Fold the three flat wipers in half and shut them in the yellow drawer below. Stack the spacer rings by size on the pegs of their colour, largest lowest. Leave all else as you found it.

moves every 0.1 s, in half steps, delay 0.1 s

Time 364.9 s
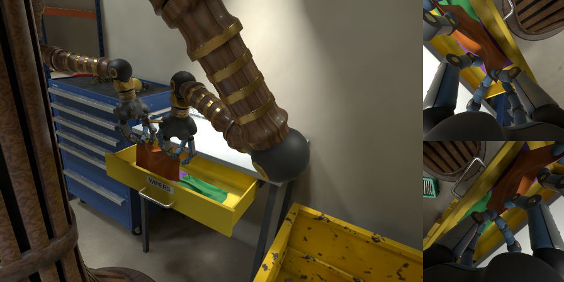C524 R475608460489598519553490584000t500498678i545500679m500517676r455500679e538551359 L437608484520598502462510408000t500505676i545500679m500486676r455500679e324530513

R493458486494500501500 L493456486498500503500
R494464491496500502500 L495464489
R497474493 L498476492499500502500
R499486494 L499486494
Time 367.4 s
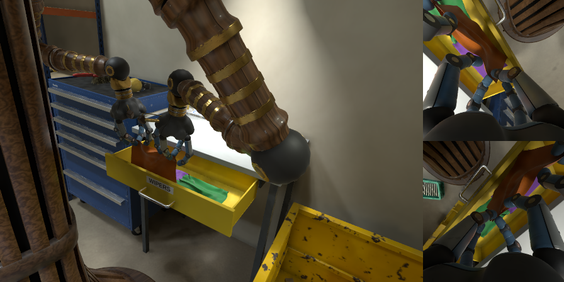C524 R473608456488598516553493585000t500498678i545500679m500517676r455500679e538551358 L435608480519598500462507408000t500505676i545500679m500486676r455500679e324530513

R510516511 L510516511503500499500
R508516513503500499500 L508516513
R510516511 L508516513501500498500
R510516511501500498500 L507516512501500498500
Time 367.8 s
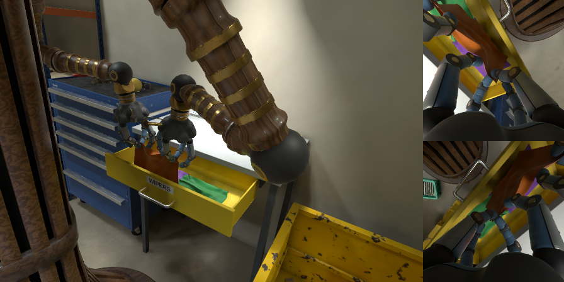C524 R475612459488598518553491584000t500498678i545500679m500517676r455500679e537551358 L437612483519598501462508408000t500505676i545500679m500486676r455500679e325531513

R508514513 L508514510
R507516512503500499500 L510514511501500498500
R507516512504500498500 L508516513504500498500
R510516511504500498500 L508516513
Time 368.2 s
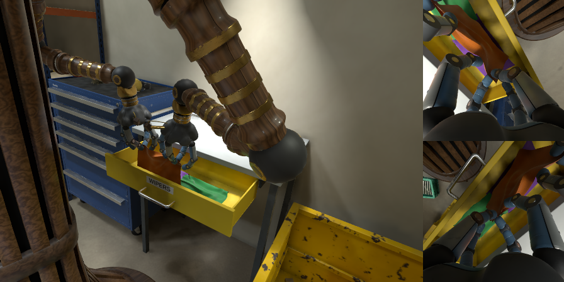C524 R477616463489598518553490584000t500498678i545500679m500517676r455500679e537552360 L439616487520598502462510408000t500505676i545500679m500486676r455500679e326531513

R510516511504500498500 L510516511504500498500
R510516511504500498500 L510516511505500496500
R508516510504500498500 L508516510
R510516511507500497500 L507516512504500498500
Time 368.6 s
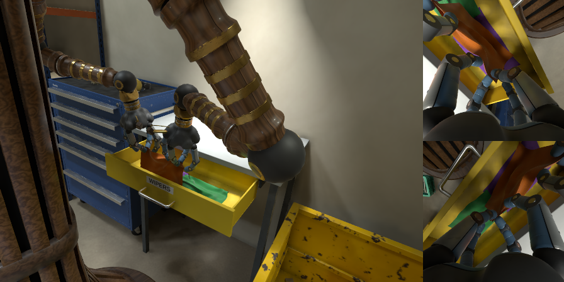C524 R479620466490597521553488584000t500498678i545500679m500517676r455500679e536552360 L441620490522597505463513408000t500505676i545500679m500486676r455500679e327532513

R510516511 L508516513504500498500
R510516511504500498500 L510516511505500496500
R508516510505500496500 L510516511505500496500
R508516510 L508516510504500498500
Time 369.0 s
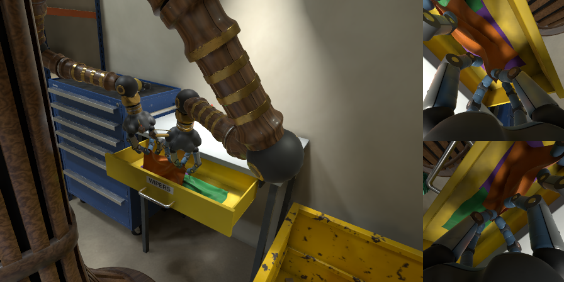C524 R481624469492597524552484584000t500498678i545500679m500517676r455500679e536553361 L443624493524597508463516409000t500505676i545500679m500486676r455500679e328534512

R508516510504500498500 L507516512504500498500
R508518513507500497500 L508518510505500496500
R507518512507500497500 L508518510505500496500
R507518507505502496500 L508518510507500497500
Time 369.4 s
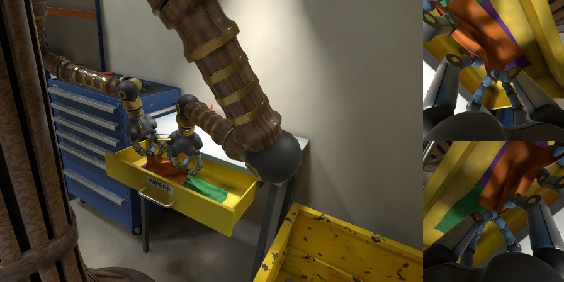C524 R483628472494596527552480583000t500498678i545500679m500517676r455500679e535553361 L445628496526596511463520409000t500505676i545500679m500486676r455500679e329535511

R508516510507502497500 L508516510
R508518510506500499500 L506518509505500496500
R508518510504500498500 L508518510505500496500
R506518509505500496500 L508518510505500496500
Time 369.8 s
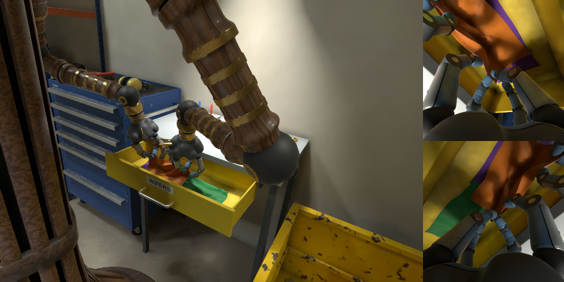C524 R485632475496595530552476582000t500498678i545500679m500517676r455500679e534554361 L447633499528595514463524410000t500505676i545500679m500486676r455500679e330537510

R506518509507500497500 L506518509505500496500
R506518506 L506518506504500498500
R505520503504500498500 L504520505504500498500
R503518502 L501516503
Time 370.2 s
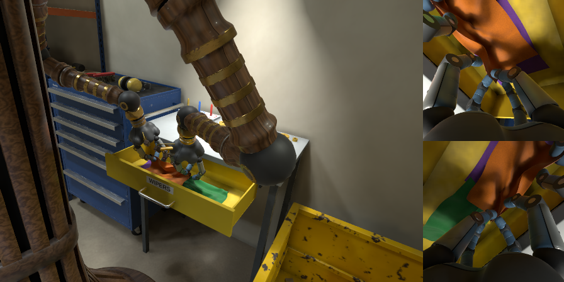C524 R486637477498594533552473581000t500498678i545500679m500517676r455500679e533555361 L448637501529594517464527411000t500505676i545500679m500486676r455500679e331538509

R502512501 L500510500503500499500
R501504498501500498500 L500506500
hold
hold
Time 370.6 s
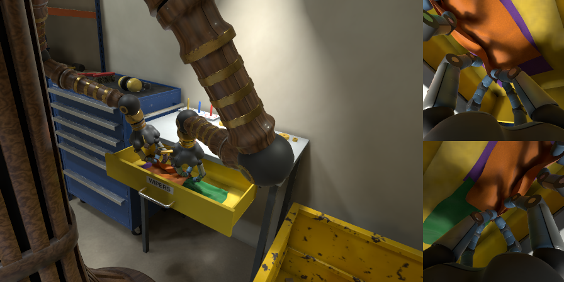C524 R486639478499594534551471581000t500498678i545500679m500517676r455500679e532555361 L448640502530594518464529411000t500505676i545500679m500486676r455500679e331540508

hold
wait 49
L499496497
R498492496 L499488494
R496484492499500502500 L497480491499502502500
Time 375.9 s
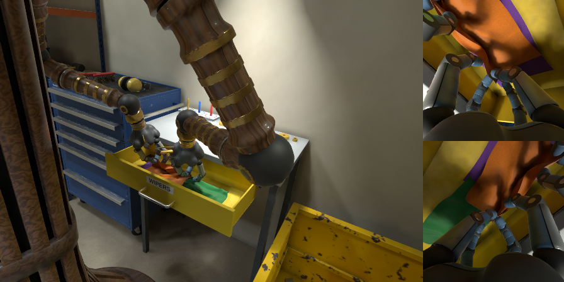C524 R486639477499594534551471581000t500498678i545500679m500517676r455500679e532555361 L448639502530594518464529411000t500505676i545500679m500486676r455500679e331540508

R494476487498500503500 L493470486495504504500
R493468486495500504500 L489460481494504506500
R490466482493500503500 L487458480494504506500
R489468481495500504500 L488458478495502504500
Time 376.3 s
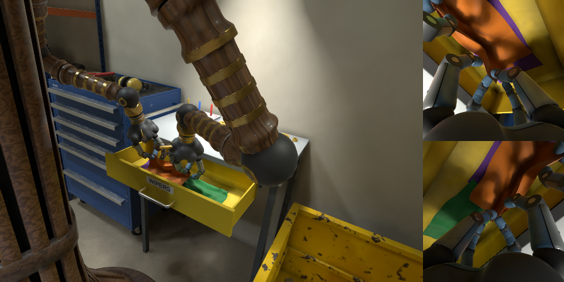C524 R485633475497595531552475582000t500498678i545500679m500517676r455500679e533554360 L447632498528595514461525411000t500505676i545500679m500486676r455500679e330537510

R489470481495500504500 L488460478495500504500
R487470480493500503500 L487460477494500506500
R487468480493500503500 L487460477492500504500
R487470480495500504500e511492502 L487460477492500504500
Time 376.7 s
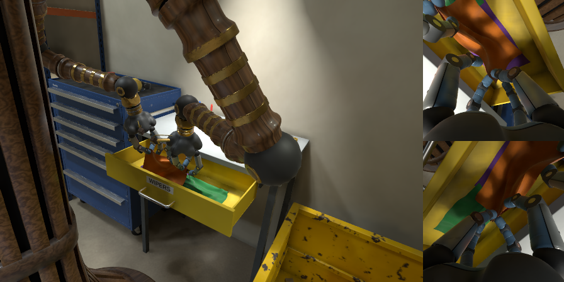C524 R482626471495596527552479583000t500498678i545500679m500517676r455500679e535553360 L444623494525596510460519410000t500505676i545500679m500486676r455500679e328534512

R489470481495500504500 L487460477494500506500
R487470480493500503500 L488460478494500506500
R488470478493500503500 L487460477495500504500
R487472477495500504500 L486460474495500504500
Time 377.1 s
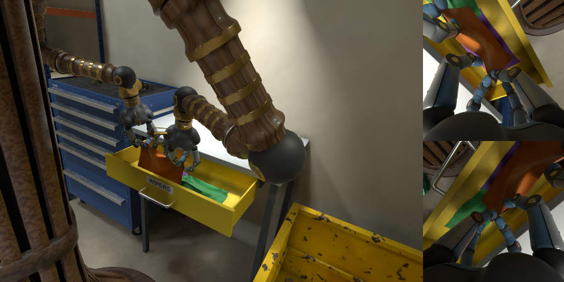C524 R479620466492597523553484583000t500498678i545500679m500517676r455500679e536552359 L441614489521598505459514410000t500505676i545500679m500486676r455500679e327531514

R485474476495500504500 L486460474495500504500
R485476476 L486460474496500502500
R486478474496500502500 L485464476496500502500
R484480473495500504500 L484468473495500504500
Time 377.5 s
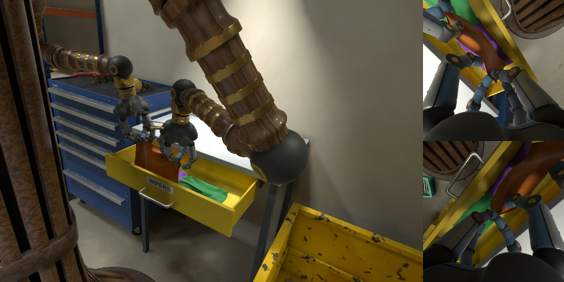C524 R476614462490597521553488584000t500498678i545500679m500517676r455500679e537552358 L437606484520598502459510409000t500505676i545500679m500486676r455500679e325529515

R487488477 L486476474
R490494482497500501500 L489484481499500502500
R494496487 L493492488499500502500
L499496494
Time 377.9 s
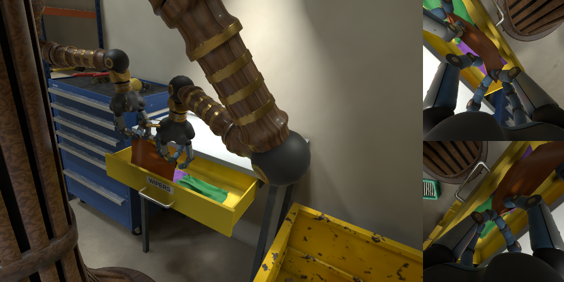C524 R473612457489598518554490584000t500498678i545500679m500517676r455500679e537551357 L434601479518598500459508409000t500505676i545500679m500486676r455500679e324528515

hold
R500500500
hold
hold
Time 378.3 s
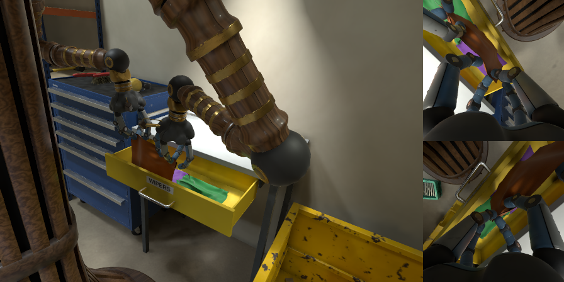C524 R473612457489598518554491584000t500498678i545500679m500517676r455500679e537551357 L434601479518598500459507409000t500505676i545500679m500486676r455500679e324528515

hold
hold
hold
hold
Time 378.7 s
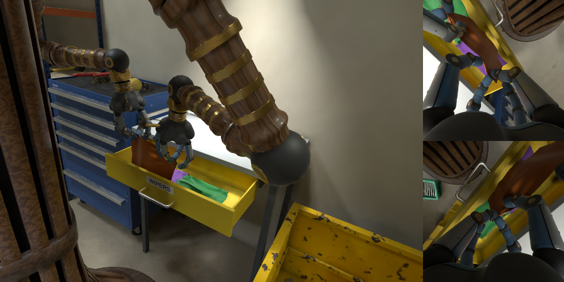C524 R473612457489598518554491584000t500498678i545500679m500517676r455500679e537551357 L434601479518598500459507409000t500505676i545500679m500486676r455500679e324528515

hold
hold
hold
hold
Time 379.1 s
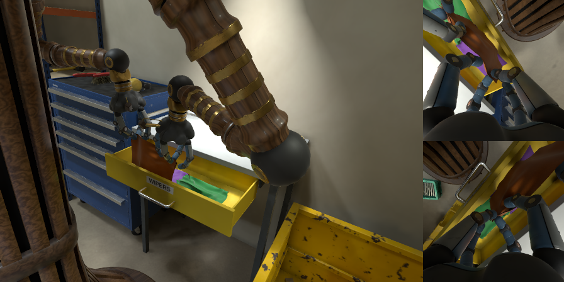C524 R473612457489598518554491584000t500498678i545500679m500517676r455500679e537551357 L434601479518598500459507409000t500505676i545500679m500486676r455500679e324528515

hold
hold
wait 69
R499500497496500502500 L499500497497500501500
R499502497492500504500 L499502497493500503500
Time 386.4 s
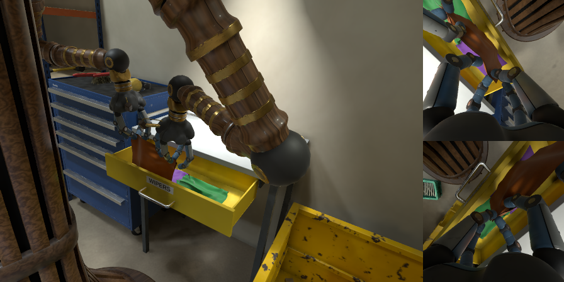C524 R473612457489598518554491584000t500498678i545500679m500517676r455500679e537551357 L434601479518598500459507409000t500505676i545500679m500486676r455500679e324528515

R499504497491500506500 L501506498492500504500
R501504496488500507500 L500506500491500506500
R501504496487498508500 L500506500490500508500
R498504496487498508500 L501506498488500507500
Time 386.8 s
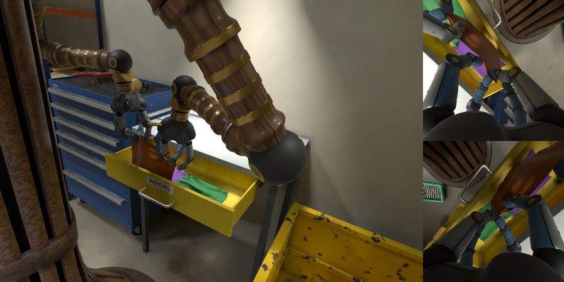C524 R473613457484598511554499584000t500498678i545500679m500517676r455500679e536552359 L434602479515599494459501409000t500505676i545500679m500486676r455500679e325528515

R498504496487500508500 L501508498488500507500
R499504497487500508500 L500508500488502507500
R499504497486500507500 L500506500488500507500
R499504497487500506500 L500506500490500508500
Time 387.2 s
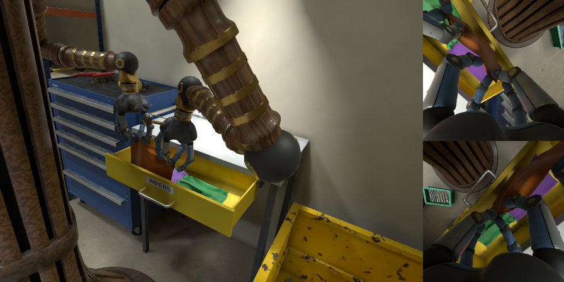C524 R473614456478597501553511584000t500498678i545500679m500517676r455500679e535553362 L434604479509598485459490409000t500505676i545500679m500486676r455500679e328529517

R499504494488500507500 L501508498490500508500
R499504494487500508500 L499506497489500505500
R499502497490500508500 L501504498492500504500
R499502497494500506500 L501504498495500504500
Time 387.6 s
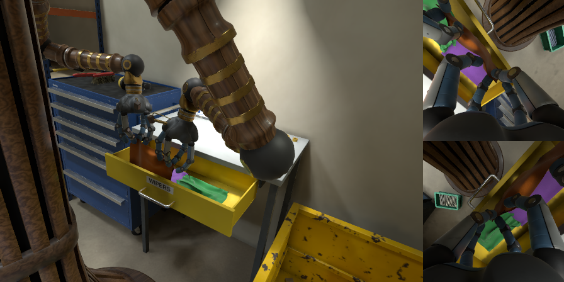C524 R472615455472596491552523583000t500498678i545500679m500517676r455500679e533554366 L434606479504597477460481410000t500505676i545500679m500486676r455500679e330530518

L499502497496500502500
hold
hold
hold
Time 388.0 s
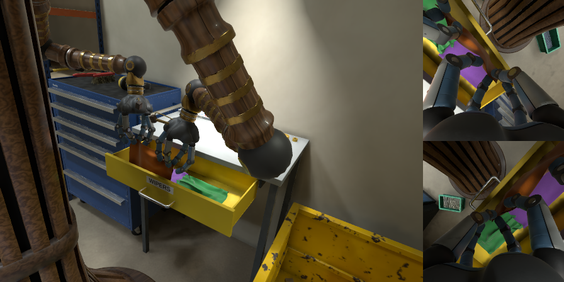C524 R472615455470595489551526582000t500498678i545500679m500517676r455500679e532555367 L434606479502597474460477411000t500505676i545500679m500486676r455500679e331530518

hold
hold
hold
hold
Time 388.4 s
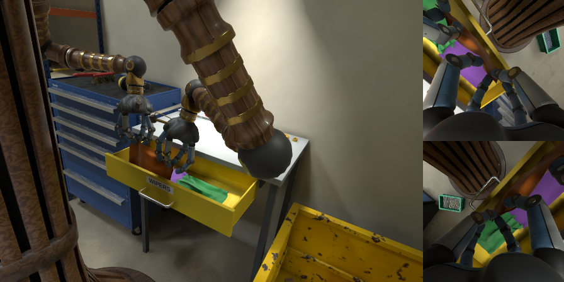C524 R472615455470595489551526582000t500498678i545500679m500517676r455500679e532555367 L434606479503597474460477411000t500505676i545500679m500486676r455500679e331530518

hold
hold
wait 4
R499506497 L501506498
R499512497 L501512498502500501500
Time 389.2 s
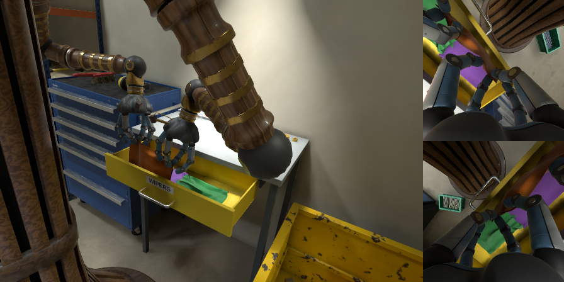C524 R472615455470595489551526582000t500498678i545500679m500517676r455500679e532555367 L434606479503597474460477411000t500505676i545500679m500486676r455500679e331530518

R501514498 L501514498
R502514501 L502514501
R506512506501500498500 L506514506503500499500
R510510511502500497500 L510512511504500498500
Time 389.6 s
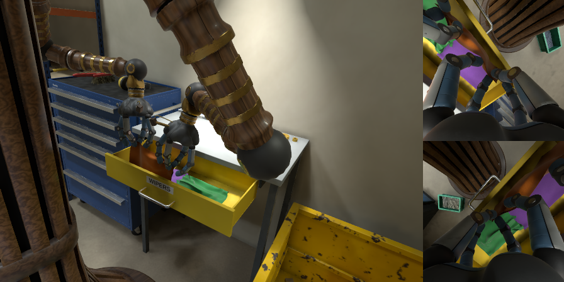C524 R472618455470595489551526582000t500498678i545500679m500517676r455500679e532555367 L435610480502597475460478411000t500505676i545500679m500486676r455500679e332531518

R510508514 L510510514
R512508515504502498500 L510508514504500498500
R512508515 L510508514
R510508514504500498500 L510510514504500498500
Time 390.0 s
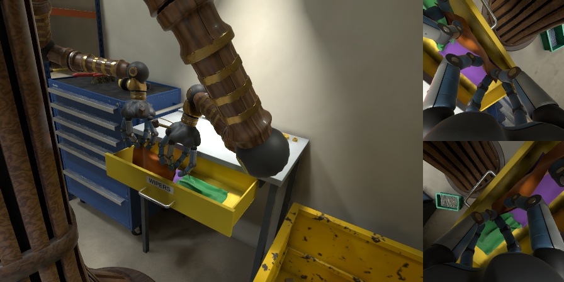C524 R474621459472595490552524582000t500498678i545500679m500517676r455500679e532555368 L437612483503597477460480411000t500505676i545500679m500486676r455500679e333531518

R510510514507500497500 L510512514505500496500
R510510514509500494500 L510512514508500496500
R511510512509500494500 L510512514509500494500
R508510513509500494500 L508512513509500494500
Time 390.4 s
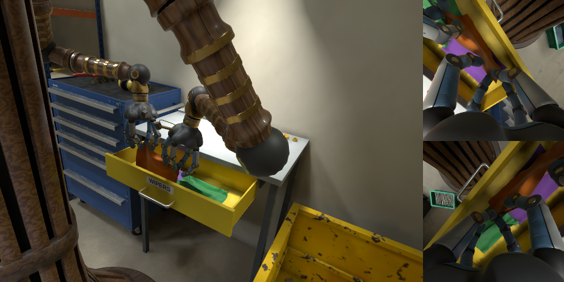C524 R477623463474596494553519583000t500498678i545500679m500517676r455500679e532555369 L439615487505598480460484410000t500505676i545500679m500486676r455500679e334532519

R510510514511500495500 L507512514508500496500
R510510514511500495500 L510512514508500496500
R513510513509500494500 L510514514508500496500
R508510513509500494500 L510514514509500494500
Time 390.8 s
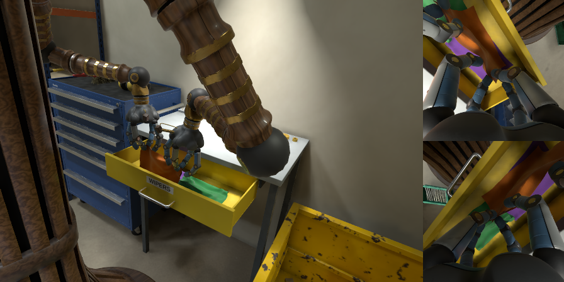C524 R479626466478598500553512584000t500498678i545500679m500517676r455500679e532555369 L441618491509599486459491409000t500505676i545500679m500486676r455500679e334532518

R508512513512500493500 L508516513510500492500
R508514513514500493500 L508520513512500493500
R510514511513500492500 L508522510512500493500
R511514509513500492500 L511520509513500492500
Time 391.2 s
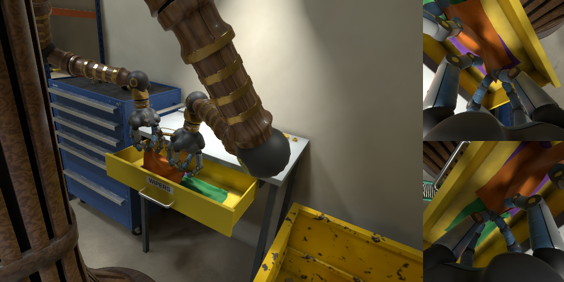C524 R482629470483598508553502585000t500498678i545500679m500517676r455500679e532555368 L444623495513599493459499409000t500505676i545500679m500486676r455500679e333533517

R510514511514500493500 L510520511513500492500
R510514511514500493500 L507522512513500492500
R508514510513500492500 L508522513513500492500
R508514510513502492500 L508520510512500493500
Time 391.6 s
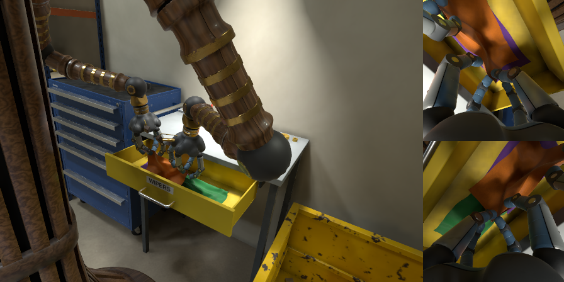C524 R484632473488598516553493584000t500498678i545500679m500517676r455500679e532555365 L446627497519598501459508409000t500505676i545500679m500486676r455500679e332535514

R504512508512500493500 L506518506512500493500
R505510503511500495500 L502518504509500494500
R504508501509500494500 L503518502508500496500
R503508502508500496500 L503518502508500496500
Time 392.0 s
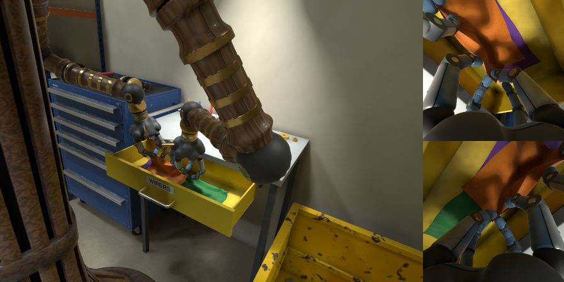C524 R485635476494597525553482583000t500498678i545500679m500517676r455500679e531556363 L447632500524597509459519411000t500505676i545500679m500486676r455500679e332537512

R502510504508500496500 L502518501509500494500
R502510504508500496500 L501518503509500494500
R502508501509500494500 L501518503508500496500
R502508501509500494500 L502516504508498496500
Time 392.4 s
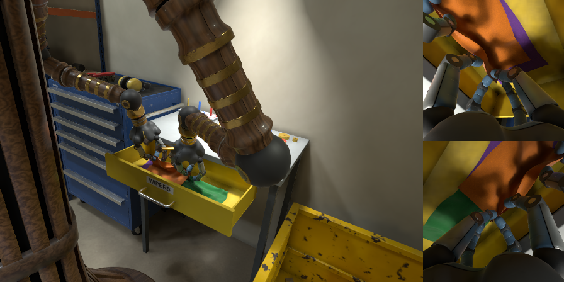C524 R486638477497595531552475582000t500498678i545500679m500517676r455500679e531556362 L448637501528595515460526412000t500505676i545500679m500486676r455500679e331539509

R503504499
hold
hold
hold
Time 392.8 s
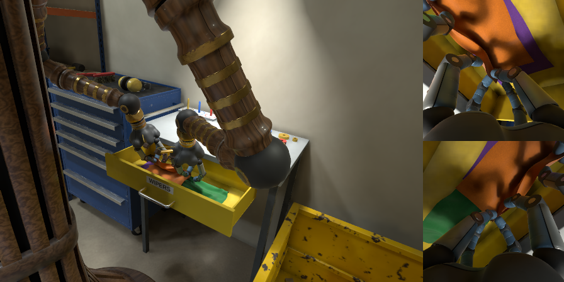C524 R487639478500594534551471581000t500498678i545500679m500517676r455500679e530556360 L448639502529594518461529412000t500505676i545500679m500486676r455500679e331540507

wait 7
Rt500501498m500498499
Rt500489504m500510503
Rt500489504
Rt500489504
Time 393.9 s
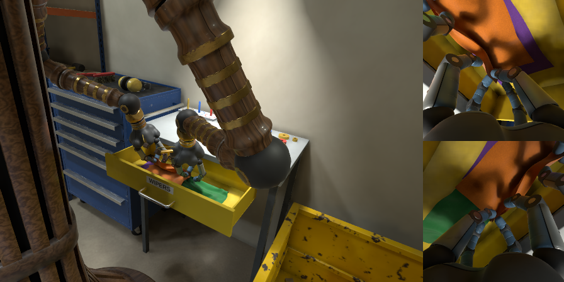C524 R487639478500594534551471581009t500492680i545500679m500521677r455500679e530556360 L448639502529594518461529412000t500505676i545500679m500486676r455500679e331540507

Rt500489503
Rt500489503
Rt500488502
Rt500489501
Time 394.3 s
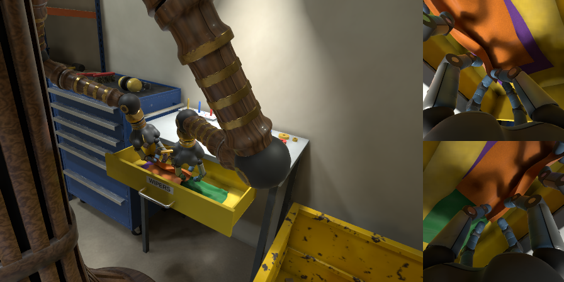C524 R487639478500594534551471581030t500478684i545500679m500527679r455500679e530556360 L448639502529594518461529412000t500505676i545500679m500486676r455500679e331540507

Rt500491499
Rt500494498
Rt500500497
Rt500505495
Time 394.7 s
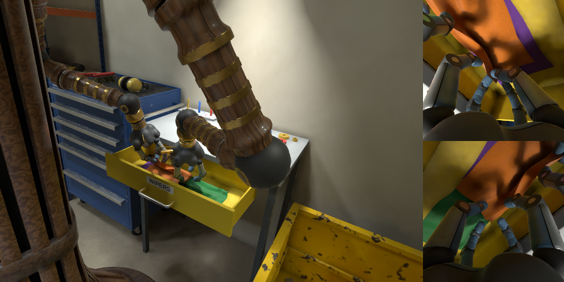C524 R487639478500594534551471581040t500468683i545500679m500527679r455500679e530556360 L448639502529594518461529412000t500505676i545500679m500486676r455500679e331540507

hold
Lt500510501m500493501
hold
Lt500510501m500492502
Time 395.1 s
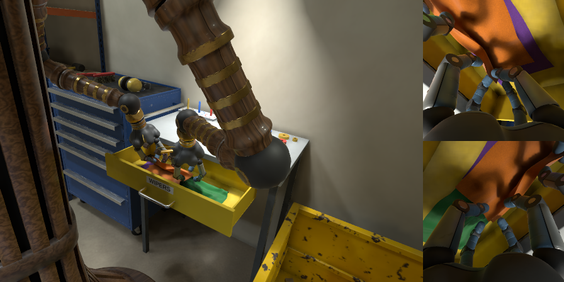C524 R487639478500594534551471581035t500473678i545500679m500527679r455500679e530556360 L448639502529594518461529412003t500508675i545500679m500486675r455500679e331540507

Lt500512502m500490503
Lt500513502m500492502
Lt500510502
hold
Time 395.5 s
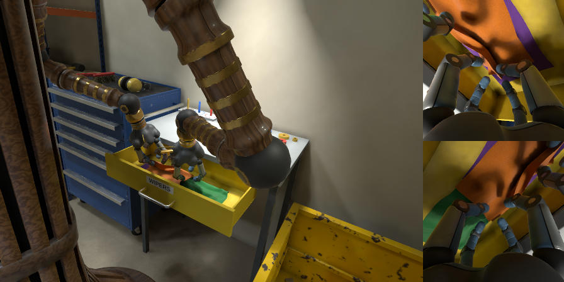C524 R487639478500594534551471581034t500473678i545500679m500527679r455500679e530556360 L448639502529594518461529412030t500524678i545500679m500474678r455500679e331540507

hold
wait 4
L501502496
L501506496
L501506496
